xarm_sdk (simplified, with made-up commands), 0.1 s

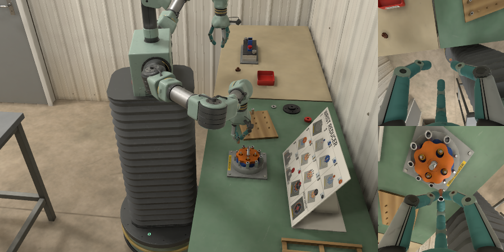R 383 -277 985, 0 1 -100, -99 15 0, 8, tips 0 -12 146, 10 6 146, -11 6 146. L 354 250 1196, 0 0 -100, 23 -97 0, 45, tips 0 31 147, 27 -15 147, -27 -15 147. Base. Camera 169 -1532 1965, 0 81 -59, 100 -3 -4
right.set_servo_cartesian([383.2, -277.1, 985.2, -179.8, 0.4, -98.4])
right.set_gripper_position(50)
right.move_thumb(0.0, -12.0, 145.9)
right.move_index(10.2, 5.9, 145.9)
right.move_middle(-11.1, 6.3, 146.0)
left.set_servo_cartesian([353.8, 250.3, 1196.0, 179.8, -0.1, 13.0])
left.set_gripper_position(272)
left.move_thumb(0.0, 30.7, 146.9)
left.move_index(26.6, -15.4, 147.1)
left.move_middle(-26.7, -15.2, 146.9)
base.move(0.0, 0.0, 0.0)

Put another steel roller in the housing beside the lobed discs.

right.set_servo_cartesian([377.6, -291.1, 964.6, -180.0, 0.1, -98.4])
right.set_gripper_position(0)
right.move_thumb(0.0, -2.1, 140.7)
right.move_index(-1.8, -1.1, 138.9)
right.move_middle(1.9, -1.1, 138.4)
left.set_servo_cartesian([354.2, 250.3, 1195.8, 179.9, -0.1, 13.0])
left.set_gripper_position(271)
left.move_thumb(0.0, 30.8, 146.9)
left.move_index(26.7, -15.6, 147.1)
left.move_middle(-26.8, -14.6, 146.8)
base.move(0.0, 0.1, 0.0)
